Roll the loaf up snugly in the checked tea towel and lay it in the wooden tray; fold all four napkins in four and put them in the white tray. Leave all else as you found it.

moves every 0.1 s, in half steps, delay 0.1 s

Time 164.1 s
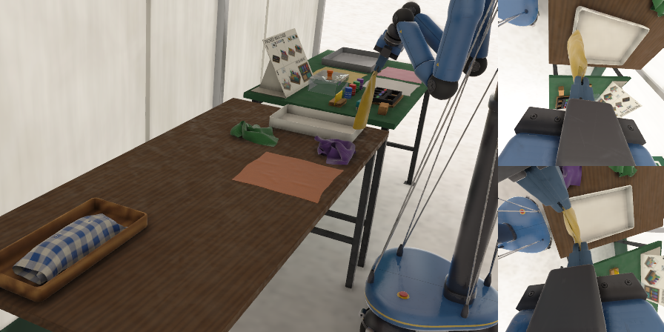C523 R640632836461591490416469546003e729620820 L634632816482591537410469532002e671621731

R503538500e502536499 L502538499e502538499
R504546499e504540499 L503546498e502542496
R502548499e506540498 L502550499e502542493
R500544500e502540499 L500544500e500540497
R498540501e500540500 L498540501e500540500
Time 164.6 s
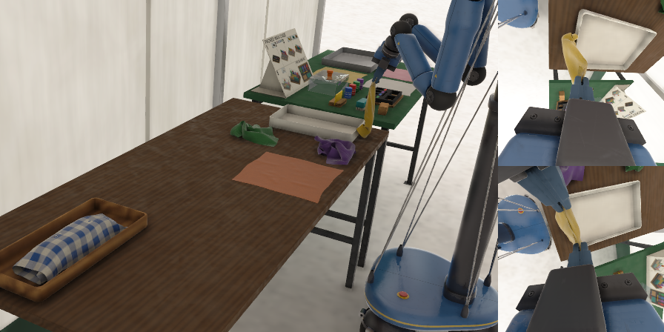C523 R641645835461591490417469546003e730631819 L634645815482591537410469532002e671632730

R498532501e494540502 L498530501e498540504
Re490532503 L500514500e496530508
R500502500
hold
hold
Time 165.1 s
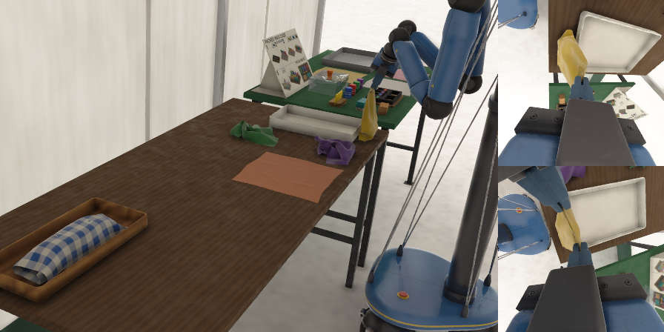C523 R641649836460591490417469546003e728637820 L634649816482591537410469532002e671638731

hold
hold
hold
hold
hold
